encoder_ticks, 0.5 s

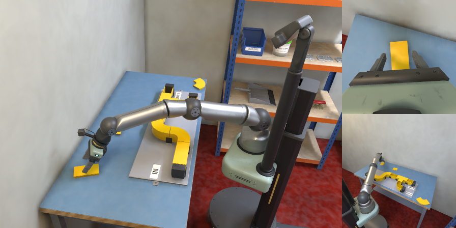R joints -43 66 15 32 -21 51 -167, 617 615 52, 40 36 -84, 67 -75 0, 74. Torso joints 397. Base. Camera -139 1255 980, 39 -72 -58, -87 -49 3
1553,2800,2223,2412,1810,2627,143,74,397,0,0,2048

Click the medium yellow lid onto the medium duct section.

1556,2800,2219,2439,1806,2593,152,74,397,0,0,2048
